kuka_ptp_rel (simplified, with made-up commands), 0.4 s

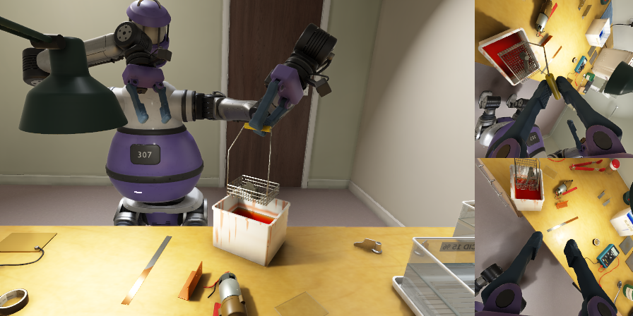R joints 113 -4 -84 67 -94 75 -148, 557 143 275, 50 32 -80, 65 -76 10, 40. L joints 92 36 -34 44 80 -104 62, 655 377 279, 33 -55 -77, 68 -42 60, 10. Torso joints 47. Camera 1204 307 386, -95 5 -31, 4 100 4

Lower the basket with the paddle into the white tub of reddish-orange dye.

L: PTP_REL {A1 -8.09, A2 2.67, A3 1.89, A4 7.60, A5 0.96, A6 3.13, A7 0.84}
L: GRIP(0.0)
